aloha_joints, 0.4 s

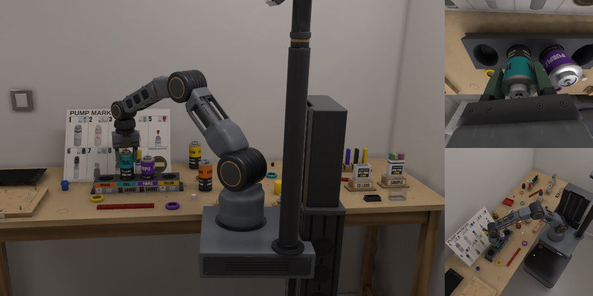R joints 40 38 79 0 63 33, 475 -343 122, 0 0 -100, -96 -29 0, 51. Torso joints 492. Base. Camera 130 1247 647, -1 -96 -29, -100 1 1
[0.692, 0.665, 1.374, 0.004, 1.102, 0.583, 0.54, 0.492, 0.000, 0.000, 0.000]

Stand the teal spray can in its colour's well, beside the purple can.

[0.692, 0.697, 1.397, 0.004, 1.046, 0.583, 0.45, 0.492, 0.000, 0.000, 0.000]
